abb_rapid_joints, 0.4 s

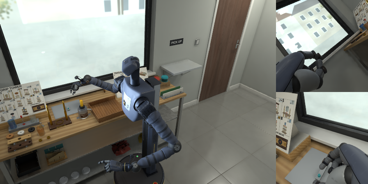R joints -14 49 40 120 33 -83 81, 445 -563 1058, 57 16 -81, 27 -96 0, 14, tips 15 27 124, 15 67 125, 7 44 74, -10 40 66, -21 39 59. L joints -33 34 5 111 -38 23 64, 417 264 863, 67 -33 -66, -56 36 -75, 0, tips 33 -78 94, 28 -110 121, 6 -40 64, -10 -37 59, -22 -38 54. Torso joints 740. Base. Camera 638 1165 2041, -40 -76 -51, -89 46 1
T_ROB_R: MoveAbsJ [-13.6,49.1,40.3,120.3,32.7,-83.1,80.7], vmax, fine, tool0;
T_ROB_R: g_MoveTo 13.8;
T_ROB_R: Set_thumb [14.8,26.7,124.4];
T_ROB_R: Set_index [14.7,67.2,125.4];
T_ROB_R: Set_middle [6.7,43.7,73.9];
T_ROB_R: Set_ring [-9.9,39.8,66.0];
T_ROB_R: Set_little [-21.3,38.8,59.4];
T_ROB_L: MoveAbsJ [-32.9,33.6,4.8,110.7,-38.5,22.6,63.7], vmax, fine, tool0;
T_ROB_L: g_MoveTo 0.0;
T_ROB_L: Set_thumb [32.6,-77.7,94.2];
T_ROB_L: Set_index [28.4,-110.3,121.3];
T_ROB_L: Set_middle [5.7,-40.4,64.3];
T_ROB_L: Set_ring [-9.9,-37.5,58.5];
T_ROB_L: Set_little [-21.9,-37.6,54.1];
Set_torso [740.2];
Set_base [0.0,0.0,0.0];

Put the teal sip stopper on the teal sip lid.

T_ROB_R: MoveAbsJ [-13.6,47.6,38.3,117.1,30.7,-79.0,79.7], vmax, fine, tool0;
T_ROB_R: g_MoveTo 14.2;
T_ROB_R: Set_thumb [14.9,27.0,124.4];
T_ROB_R: Set_index [14.6,66.9,125.4];
T_ROB_R: Set_middle [6.6,43.6,73.4];
T_ROB_R: Set_ring [-9.8,39.6,65.8];
T_ROB_R: Set_little [-21.0,38.8,59.5];
T_ROB_L: MoveAbsJ [-32.9,33.6,4.8,110.8,-38.5,22.6,63.7], vmax, fine, tool0;
T_ROB_L: Set_thumb [32.7,-77.2,94.7];
T_ROB_L: Set_index [28.4,-110.7,120.9];
T_ROB_L: Set_middle [5.7,-40.4,64.2];
T_ROB_L: Set_ring [-9.9,-37.7,58.2];
T_ROB_L: Set_little [-21.7,-37.7,54.1];
